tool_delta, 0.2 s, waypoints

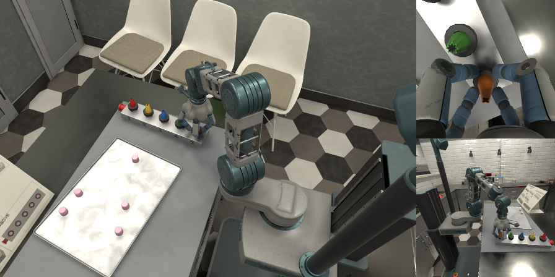R 5 918 749, 0 100 0, 100 0 -8, 36, tips 0 -28 157, 28 0 157, 0 27 158, -27 0 158. Base. Camera 993, 4 79 61, 100 -5 0

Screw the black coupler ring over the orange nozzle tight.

R500501497500500495485t500504498i496500498m500494498r505500498 B500500500
